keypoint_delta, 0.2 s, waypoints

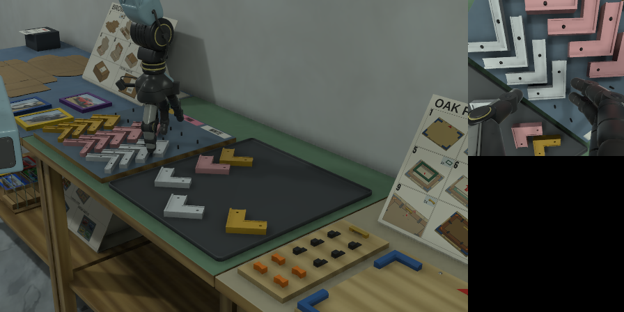R -199 631 1586, 1 100 3, 19 -3 98, 88, tips 0 -57 176, 30 54 178, 0 55 178, -30 118 163. Base. Camera 693, 0 40 92, 100 -1 0

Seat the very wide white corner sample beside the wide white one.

R502487488474501503529501495t500500500i500500500m500500500r500506495 B500500500
